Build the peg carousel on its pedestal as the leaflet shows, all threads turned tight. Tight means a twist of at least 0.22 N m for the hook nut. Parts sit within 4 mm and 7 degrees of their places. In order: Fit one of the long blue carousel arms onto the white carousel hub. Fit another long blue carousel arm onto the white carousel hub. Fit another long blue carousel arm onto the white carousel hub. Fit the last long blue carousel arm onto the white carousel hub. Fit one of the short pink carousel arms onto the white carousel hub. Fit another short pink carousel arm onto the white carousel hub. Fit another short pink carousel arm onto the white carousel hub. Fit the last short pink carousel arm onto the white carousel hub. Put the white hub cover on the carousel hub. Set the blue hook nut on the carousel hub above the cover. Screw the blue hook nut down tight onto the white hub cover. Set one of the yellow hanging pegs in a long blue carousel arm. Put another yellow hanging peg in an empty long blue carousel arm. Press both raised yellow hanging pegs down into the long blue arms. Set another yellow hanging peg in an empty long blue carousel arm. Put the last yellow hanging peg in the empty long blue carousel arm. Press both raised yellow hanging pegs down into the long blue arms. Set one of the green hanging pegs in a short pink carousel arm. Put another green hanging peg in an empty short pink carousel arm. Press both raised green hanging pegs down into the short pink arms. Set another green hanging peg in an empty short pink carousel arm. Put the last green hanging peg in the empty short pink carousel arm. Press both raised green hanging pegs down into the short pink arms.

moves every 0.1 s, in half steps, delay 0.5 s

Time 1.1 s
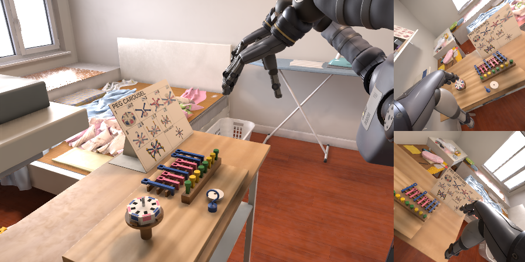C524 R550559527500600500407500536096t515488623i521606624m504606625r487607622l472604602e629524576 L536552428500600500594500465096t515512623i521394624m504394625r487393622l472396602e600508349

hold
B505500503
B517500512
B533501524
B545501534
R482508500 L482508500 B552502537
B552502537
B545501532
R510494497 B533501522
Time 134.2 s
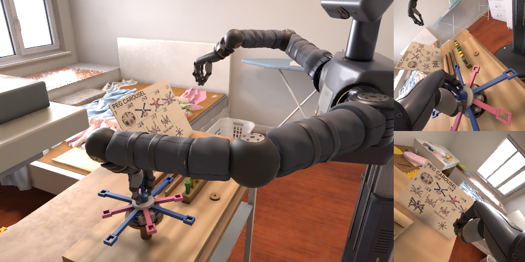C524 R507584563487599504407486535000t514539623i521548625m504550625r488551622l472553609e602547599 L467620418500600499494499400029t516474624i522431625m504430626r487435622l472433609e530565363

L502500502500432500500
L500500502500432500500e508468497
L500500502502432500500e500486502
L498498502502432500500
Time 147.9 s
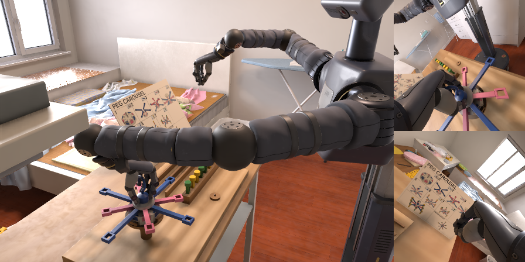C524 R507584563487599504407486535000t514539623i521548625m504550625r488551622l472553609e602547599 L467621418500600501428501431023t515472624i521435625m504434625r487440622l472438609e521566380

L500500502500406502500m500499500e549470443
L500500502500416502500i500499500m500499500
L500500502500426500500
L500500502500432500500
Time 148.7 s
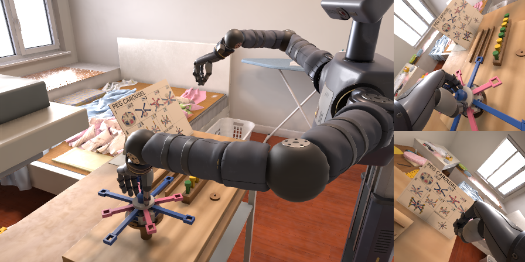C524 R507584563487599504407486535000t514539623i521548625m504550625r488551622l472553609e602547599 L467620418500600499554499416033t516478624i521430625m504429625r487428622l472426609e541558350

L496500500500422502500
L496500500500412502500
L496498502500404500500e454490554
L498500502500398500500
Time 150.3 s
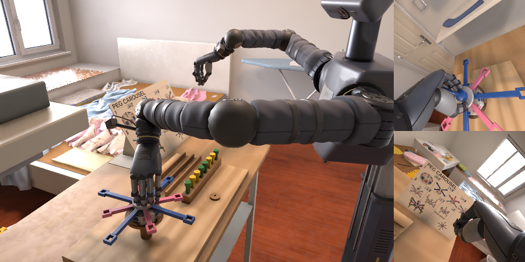C524 R507584563487599505407486535000t514539623i521548625m504550625r488551622l472553609e602547599 L466621418500600500484500599033t516478624i521429625m504429625r487428622l472426609e518553392

hold
Lt499497500i500503500m500502500r500503500l501503500
Lt499494500i500505500m500505500r500506500l501505500
L500502498i500505500l500505500
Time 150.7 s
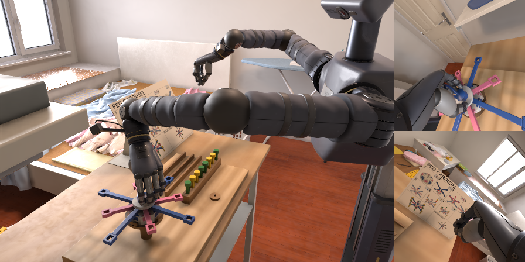C524 R507584563487599504407486535000t514539623i521548625m504550625r488551622l472553609e602547599 L466620418500600500462500593033t516478624i522429625m504429625r487428622l472426609e517553395

L502504498t500495500i499501500m500505500r500506500l500505500
L500506500t501500500m500505500r500506500l500505500
Lm500505500r500506500l500505500
Ri500502500 L500502500500502500500t500495499i500504499m500500499r500503500l500504500
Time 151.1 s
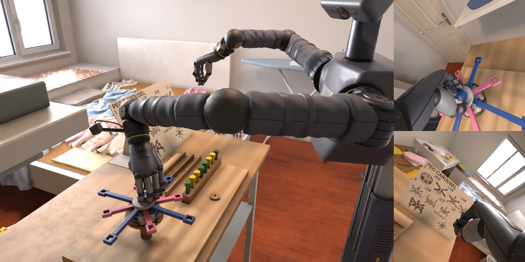C524 R507584563487599504407486535000t514539623i521548625m504550625r488551622l472553609e602547599 L466620418500600500463500593031t515476624i521431625m504430625r487430622l472428609e517553395

L500502500500518500500t500490498i500507499m500501499
L500502500500542500500t500487497
L500502500500572500500i500507498m500502499e513470460
L500502500500598500500t500488497i500508498m501503499
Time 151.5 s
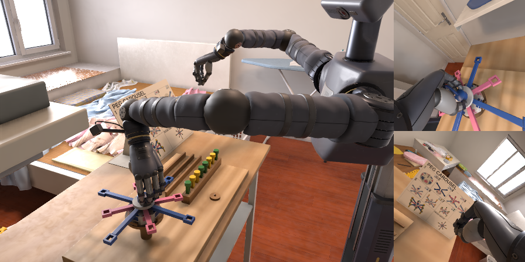C524 R507584563487599504407486535000t514539623i521548625m504550625r488551622l472553609e602547599 L466621418500600500463500593024t515473625i521432626m504435626r487438622l472435609e517554395

L500502502500586500500
Ri501503500 L500500502500558500500
L500502500500542500500
L500502500500538500500
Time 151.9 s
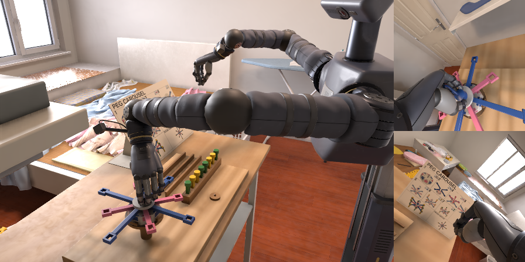C524 R507584563487599504407486535000t514539623i521548625m504550625r488551622l472553609e602547599 L466621418500600500484500599022t515471624i521433626m504435625r487440622l472438609e519550390

L500500502500538500500e513490474
L500502500502540500500
L500502500502564500500
Ri500502500 L500502500500594500500e541498424
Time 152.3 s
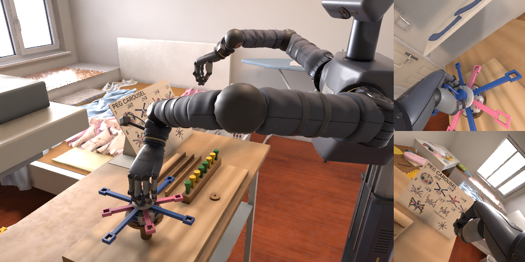C524 R507584563487599504407486535000t514539623i522548625m504550625r488551622l472553609e602547599 L466621418500600499540501592022t515471624i521433626m504435625r487440622l472438609e523547380

L500502500500610500500
L502502500500612500500e554510419
L502502500500600500500
L500502500500584500500
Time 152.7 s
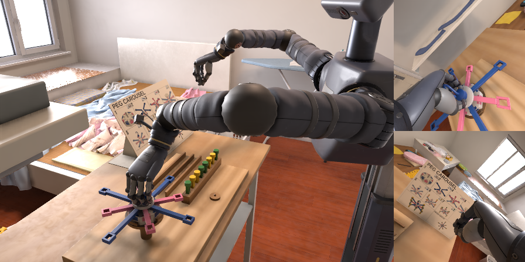C524 R507584563487599504407486535000t514539623i522548625m504550625r488551622l472553609e602547599 L467621418500600500567500574022t515471624i521433626m504434625r487440622l472438609e527546372

L502502500502574498500
L502502500502570498500e514504484
L500502502500566500500e507516489
L500502502500562500500e501542490
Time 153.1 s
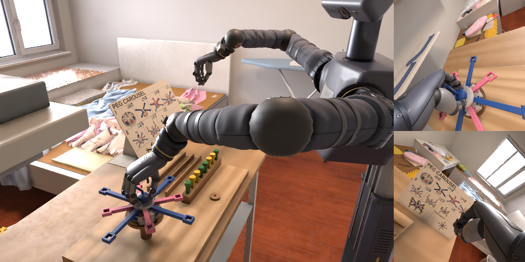C524 R507584563487599504407486535000t514539623i521548625m504550625r488551622l472553609e602547599 L467621418500600499600500503022t515471624i521433626m504434625r487440622l472438609e538547355

L500502500500562500500e501556490
L500502500500568500500e490566501
L500502500500576500500e481562512
L500502500500580500500
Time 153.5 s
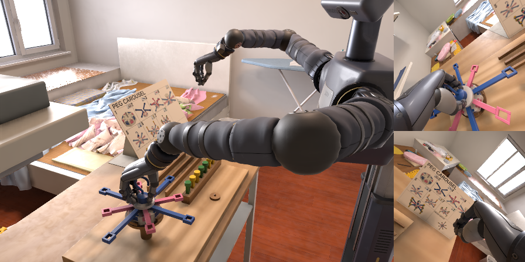C524 R507584563487599504407486535000t514539623i521548625m504550625r488551622l472553609e602547599 L467621418500600500586500449022t515471624i521433626m504434625r487440622l472438609e542550351

L500502500498590500500
L500502500498604500500
L500504500500612498500
L500504500500614498500e436502615
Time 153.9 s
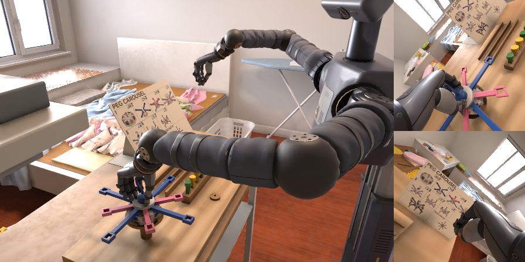C524 R507584563487599504407486535000t514539623i521548625m504550625r488551622l472553609e602547599 L467621418500600500552500414022t515471624i521434626m504435625r487440622l472438609e540563351

L500502500498594500500
L500502500498566500500
L502502500498538500500
hold
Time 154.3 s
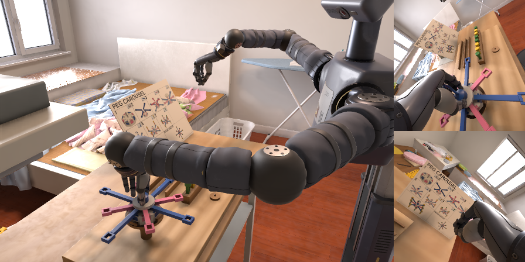C524 R507584563487599505407486535000t514539623i521548625m504550625r488551622l472553609e602547599 L467621417500600501472501404022t515471624i521433626m504435625r487440622l472438609e528568365

Lt495488496
hold
Lt495490497i500507498
L502500498498488500500t498496499i500503499m500501499
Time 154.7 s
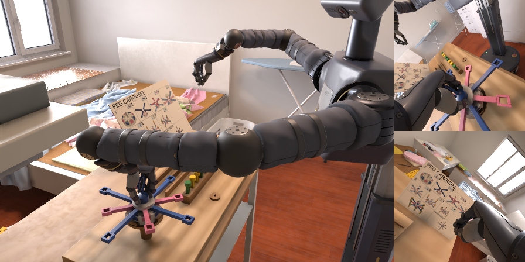C524 R507584563487599504407486535000t514539623i521548625m504550625r488551622l472553609e602547599 L466621418500600501429501429022t518471625i521433626m504436625r487440622l472438609e520567382

L502496498498468500500t501500500i500499500m500499500
L502496498498440500500t501501500i500498500m500498500r500498500l500498500
L502496498498412500500t501502500i500496500m500497500r500496500l500496500e544492404
L502496500500398500500t501503500i500495500m500496500r500495500l500495500
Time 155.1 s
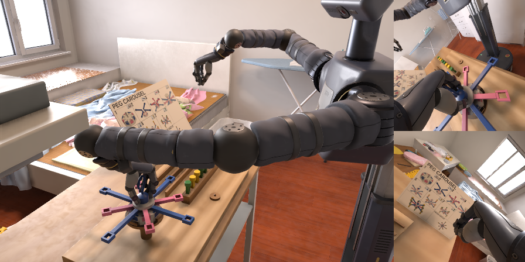C524 R507584563487599504407486535000t514539623i521548625m504550625r488551622l472553609e602547599 L467621418500600501427501431022t518472624i521434626m504436625r487440622l472438609e520567382

L504496500500396502500t500504500i500497500m500495500r500490500l500490500
L502498500500402502500t498503500l500492500e559480422
L500498502502408502500
L498498502502416502500t498500500e537470461
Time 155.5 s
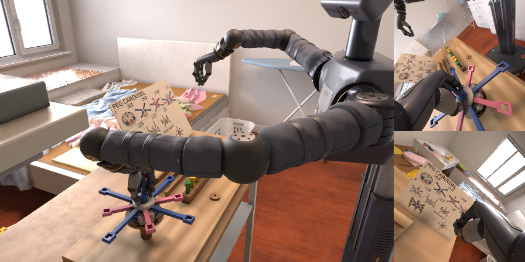C524 R507584563487599504407487535000t514539623i521548625m504550625r488551622l472553609e602547599 L467621418500600499463500407027t517474625i521431625m504434625r487438622l472436609e526567368

L500500502500424502500
L500500502500428500500t499500500
L500500502500430500500
L500500502500432500500e498496502
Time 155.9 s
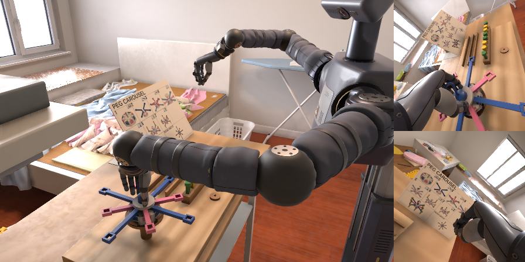C524 R507584563487599504407486535000t514539623i521548625m504550625r488551622l472553609e602547599 L467620418500600500536500407034t516478625i521428626m504429625r487428622l472426609e539563352

Ri500503500 L500500502500432500500e493520505
L498500500500424500500e485532512
L496498500500408500500
L496500502500398500500
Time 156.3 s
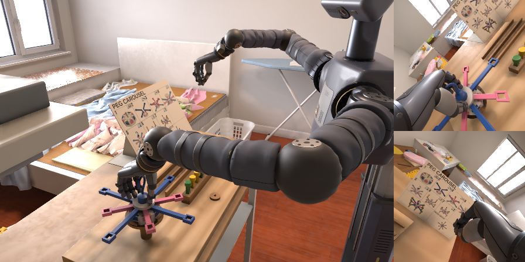C524 R507584563487599504407486535000t514539623i521548625m504550625r488551622l472553609e602547599 L467620418500600499583500445034t515478625i521428626m504429625r487428622l472426609e543558348

L496498502500396502500
L498500500498406500500
L498498500498426500500
L500500500498452500500
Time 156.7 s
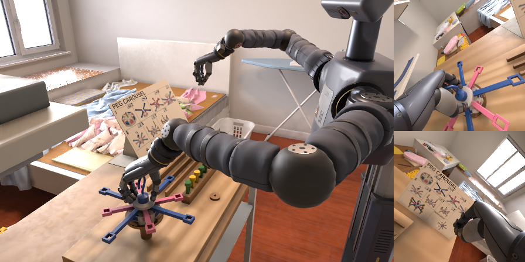C524 R507584563487599504407486535000t514539623i521548625m504550625r488551622l472553609e602548599 L467620418501600500600499504034t515478625i521428626m504429625r487428622l472426609e539563352

L502500498500478498500
hold
hold
L500500500
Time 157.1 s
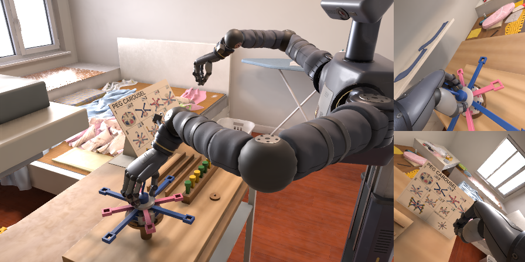C524 R507584563487599504407486535000t514539623i521548625m504550625r488551622l472553609e602547599 L466620419499600500578501562034t515478625i521428626m504429625r487428622l472426609e529564364

Lt500494500i500505500m500504501r500506500l500505500
L500502500
L500502500t500495500i500506500m500505500r500506500l500505500
Lt500495500i500506500m500506500r500506500l500505500
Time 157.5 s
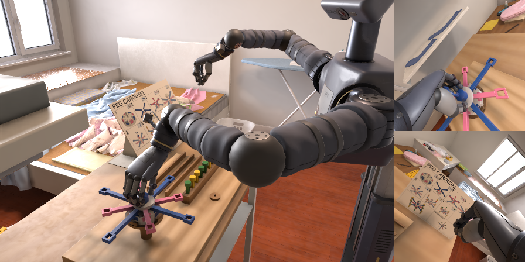C524 R507584563487599504407486535000t514539623i521548625m504550625r488551622l472553609e602547599 L467620418500600500575500566034t515478625i521428626m504429625r487428622l472426609e528564366

Lt500500499i500501500m500503500r500506500l500506500
Lt501488497i499506498m500503499
Ri501502500 Lt502475491i499513496m500506497
Lt504465485i499518493m500509495
Lm501510496
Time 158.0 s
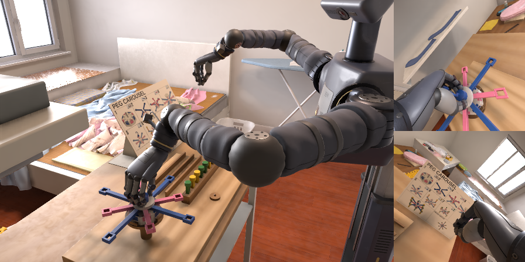C524 R507584563487599504407486535000t514539623i521548625m504550625r488551622l472553609e602547599 L466620418500600500575500566025t515473625i521433626m504433626r487435622l472432609e528564366

Lt503468487i499519493m501511496l500501500
L500502500i499520493m501512496
Lt503469487
L500500498500512500500e507492489
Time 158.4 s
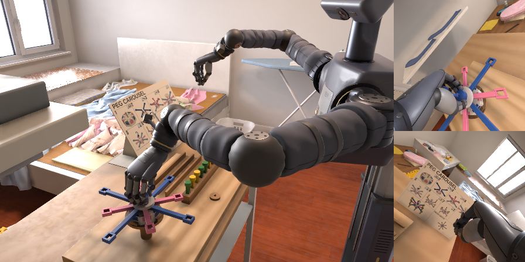C524 R507584563487599504407486535000t514539623i522548625m504550625r488551622l472553609e602547599 L466621418500600500575500566021t515470624i521435625m504434626r487440622l472437609e528564366

L502500498500540500500
L502500498500560500500
L502500498502566500500
L500500500502560500500t498469486m501509496
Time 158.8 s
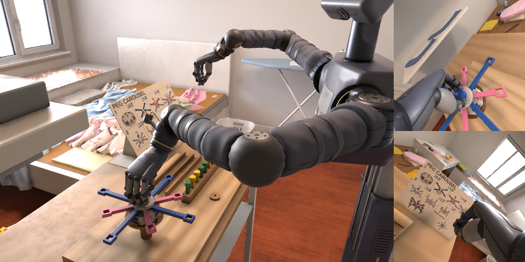C524 R507584563487599504407486535000t514539623i522548625m504550625r488551622l472553609e602547599 L466621419500600500575500566020t516469624i521434625m504433625r487440622l472438609e527564366

L500500502500548500500t495469487e524496469
L500500502500538500500
L498500502502534500500
L500500502502534500500t493470487m501508497
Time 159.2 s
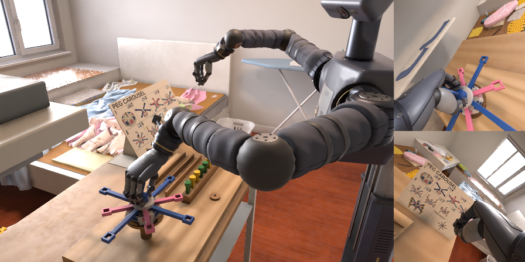C524 R507584563487599504407486535000t514539623i522548625m504550625r488551622l472553609e602547599 L467621418500600499592500539019t520469624i520434625m504436625r487440622l472438609e533564358

L500500502500534500500
Ri500502500 L498500502500534500500t491470487i501521493
L500500502500534500500
L500500502500534500500
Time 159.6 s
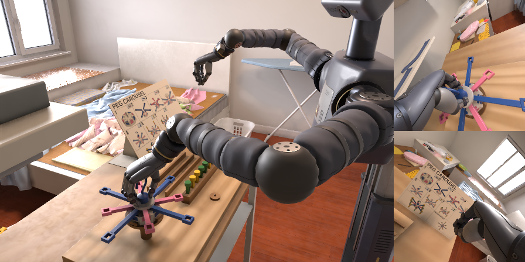C524 R507584563487599504407486535000t514539623i522548625m504550625r488551622l472553609e602547599 L467621418500600499600500506018t522468624i520434625m504436625r487440622l472438609e538563352

L500500502502536500500t489470487
L500498502502530500500
hold
L499498504500506500500t487471486
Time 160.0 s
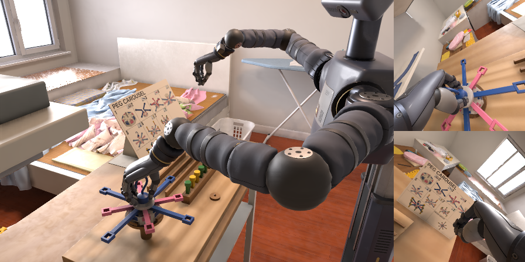C524 R507584563487599504407486535000t514539623i522548625m504550625r488551622l472553609e602547599 L467621418500600500598500481018t522468624i521434625m504436625r487440622l472438609e541564349

hold
hold
L500500500500500500500t486471486m502509496
hold
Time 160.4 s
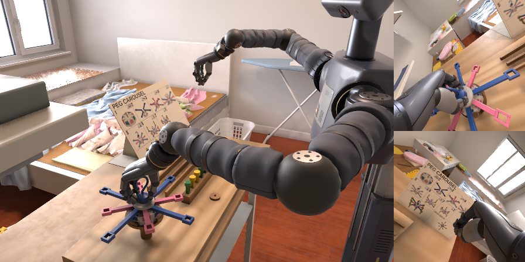C524 R507584563487599504407486535000t514539623i521548625m504550625r488551622l472553609e602547599 L467621418499600500592501461018t522468624i522434625m503436625r487440622l472438609e543564348

hold
hold
L500500500500500500500
hold
hold
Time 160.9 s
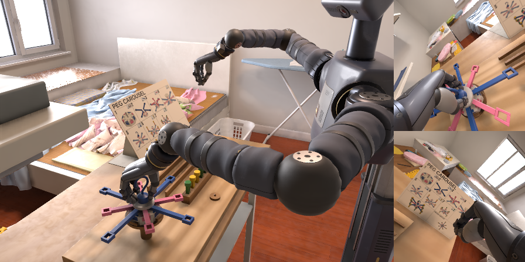C524 R507584563487599504407486535000t514539623i521548625m504550625r488551622l472553609e602547599 L467621418499600500592501461018t521468624i522434625m504436625r487440622l472438609e543564348

hold
Lt493477491i499515495m501507497
Lt495492498i499505499m500503499
Lt500501500i500499500m500499500r500499500l500499500
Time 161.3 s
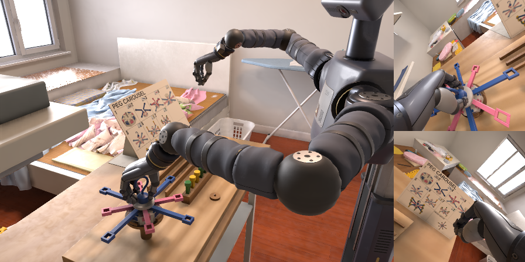C524 R507584563487599504407486535000t514539623i521548625m504550625r488551622l472553609e602547599 L467621418499600500593501463019t522468624i522434626m503435625r487440622l472438609e543564348

Lt499502500i500498500m500498500r500497500l500497500
Lt499503500i501497500m500496500r500496500l500496500
Lt498504500i500496500m500496500r500495500l500495500
Lt495508500m501494500r500491500l500491500
Lt494506500i499499500m501497500
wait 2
Lt499500500i499500500
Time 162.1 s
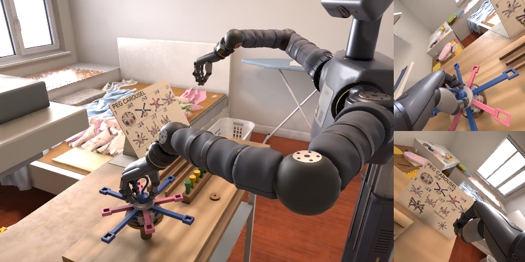C524 R507584563487599504407486535000t514539623i521548625m504550625r488551622l472553609e602547599 L467621418499600500592501462025t522471624i523431626m503432625r487436622l472434609e543564348

hold
hold
L500496500500502500500t499509500i500491500m500492500r500491500l501492500
L500490502500504498500t499513500i500487500m500487500r500487500l501489500
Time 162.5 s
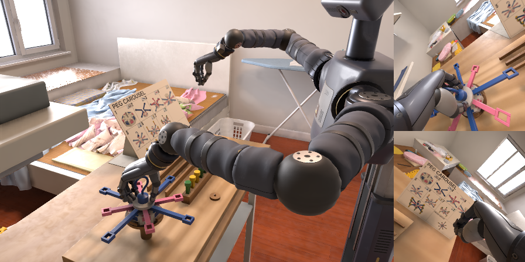C524 R507584563487599504407486535000t514539623i521548625m504550625r488551622l472553609e602547599 L467621418499600500592501462034t516478624i521429626m504428625r487428622l472426609e543564348

L500484500500504498500m500489500
L500482500l500495500
L500476500l500497500
L500468500
L500458500
L500450500
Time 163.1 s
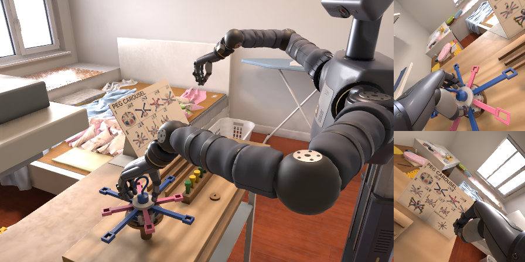C524 R507584563487599504407486535000t514539623i521548625m504550625r488551622l472553609e602547599 L467619418500600500591500459056t515489624i521417626m504417625r487417622l473416609e543563348

L502450502
L500454500
L500466500
L500478500
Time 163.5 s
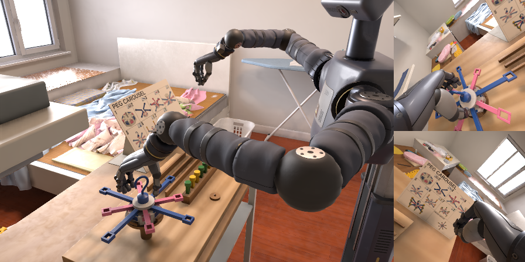C524 R507584563487599504407486535000t514539623i521548625m504550625r488551622l472553609e602547599 L467612418500600500591500459060t515491624i521416626m504416625r487415622l473413609e543561348

Ri500503500 L500490500
L500496500
hold
hold
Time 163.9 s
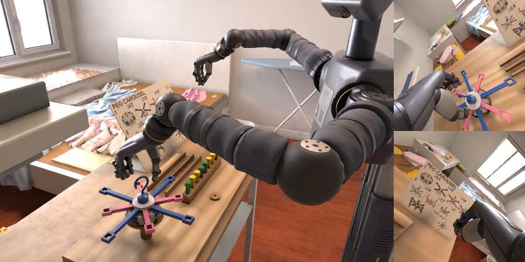C524 R507584563487599504407486535000t514539623i521548625m504550625r488551622l472553609e602547599 L467602418500600500591500459060t515491624i521416626m504416625r487415622l473413609e543559348

hold
Ri501502500 Lt500502501i500496500m500499500r500501499
Lt500509501i501489501m500493501r500515495l501506500
Lt500516500i502486500m501485501r501536479l504532494
Lt500518498i503484498m502482500r503541456l506547473
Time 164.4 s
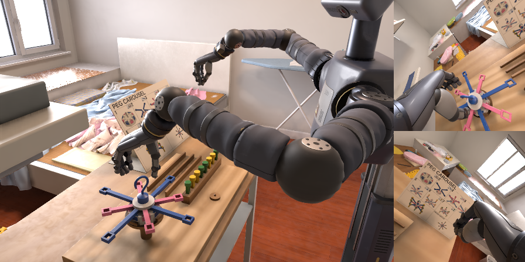C524 R507584563487599504407486535000t514539623i521548625m504550625r488551622l472553609e602547599 L467601418500600500591500459060t515491624i521416626m504416625r487415622l473413609e543558348

Lm502486499r503526453l505537456
Li501493499m501492499r502508472l502515461
Ll500499480
Lr500500498l500498492
L502500502t500491501i500504501m500504500r500499496l500499496
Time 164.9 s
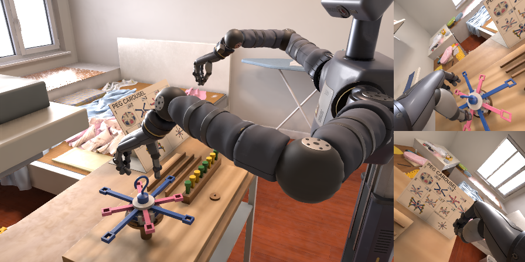C524 R507584563487599504407486535000t514539623i522548625m504550625r488551622l472553609e602547599 L467601418500600500591500459090t515506624i523401626m505401626r489453598l477447601e543558348

L510504515500504500500t500483502i500511501m500512500
L522508531500508500500t500484501i500511500m500512500e495498505
L535512550500510500500t500487500i500508499m500512500e491494509
L545518567500514500500t500489500i500508499m500512500
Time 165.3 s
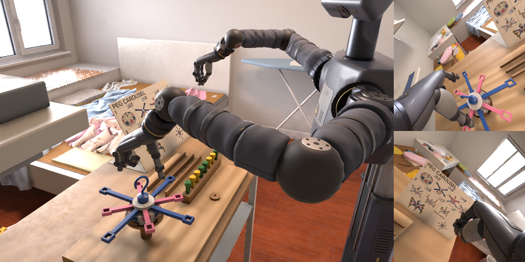C524 R507584563487599504407486535000t514539623i522548625m504550625r488551622l472553609e602547599 L467601418500600500591500459096t515511623i524396625m506394625r490460569l478461561e543558348

L557524582500520500500t500486500i500511500m500512500
L564528593500522500500t500487500i500512500m500512500
Ri500502500 L567536596500522500500t500490500i500512500m500512500
L567540596500522500500t500498500i500511500m500511500e463512543
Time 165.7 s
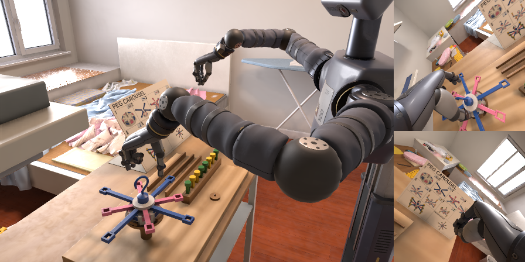C524 R507584563487599504407486535000t514539623i522548625m504550625r488551622l472553609e602546599 L473603426500600500589500454068t515492624i524409625m506409625r490460566l478461560e542558349

L564548595500522500500t500498500i500505500m500505500e462514547
L559554587502520500500t500501500i500501500m500501500e462520553
L549558566502516500500t501492498i500503499m500504498r500500499l501500499e473528544
L532554544500510500500t500499500i500503500m500502500l501500500e480528535
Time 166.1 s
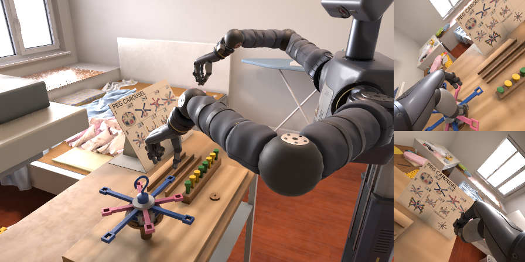C524 R507584563487599504407486535000t514539623i522548625m504550625r488551622l472553609e602547599 L485609444500600500581500441042t515479625i524422625m506423626r490460566l478461560e536560355

L517542522500506500500t501493498i500504499m500504499l500500499e490520517
L507528507t500502501i500500501m500499501l500500501
L500514500i500499500
Lr500500501
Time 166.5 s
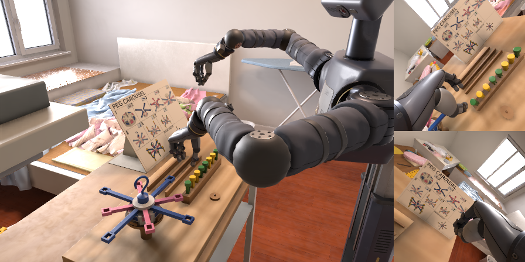C524 R507584563487599504407486535000t514539623i522548625m504550625r488551622l472553609e602547599 L497621463500600500571500430033t515477624i524428625m506429625r490460566l479461559e528564366

hold
Lt500501500
hold
hold
